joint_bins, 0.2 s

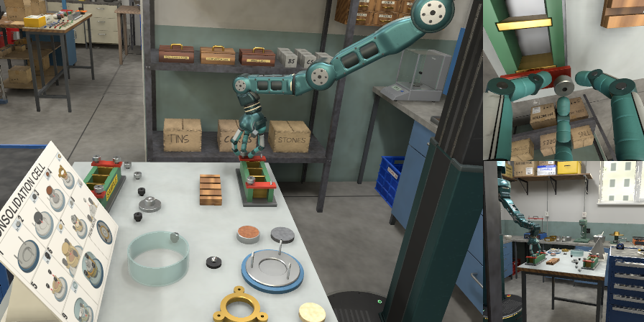R joints 18 46 36 4 -109 8, 561 -152 934, 19 -9 -98, 88 -42 21, 36, tips 0 -27 152, 23 13 152, -22 13 152. Torso joints 824. Base. Camera 569 1231 1538, 0 -91 -42, -100 -3 7

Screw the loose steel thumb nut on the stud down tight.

125 128 129 87 133 38 62 128 128 128 128 128 128 128 128 128 128 128 128 128
